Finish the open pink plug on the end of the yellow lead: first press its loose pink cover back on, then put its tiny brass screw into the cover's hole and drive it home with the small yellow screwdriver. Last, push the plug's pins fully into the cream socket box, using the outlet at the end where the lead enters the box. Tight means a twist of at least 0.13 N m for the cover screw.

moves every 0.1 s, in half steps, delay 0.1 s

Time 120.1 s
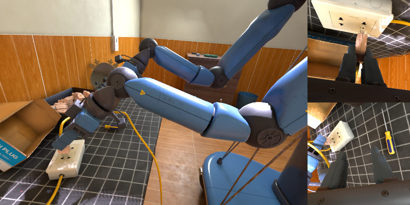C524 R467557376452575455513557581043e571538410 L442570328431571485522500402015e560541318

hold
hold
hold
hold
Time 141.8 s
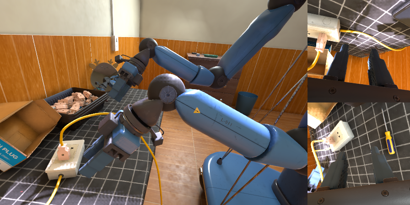C524 R467557376452575455513557581043e571538410 L467569311432571484522499402036e584550311

done
